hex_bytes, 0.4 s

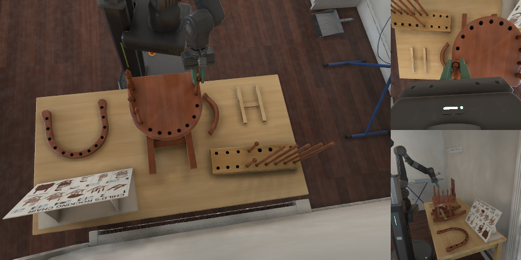R 78 933 501, 9 92 -37, -97 0 -25, 18. Base. Camera 1303, 7 95 31, 100 -7 0

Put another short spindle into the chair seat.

7FD7FD806801808805B3E800800800
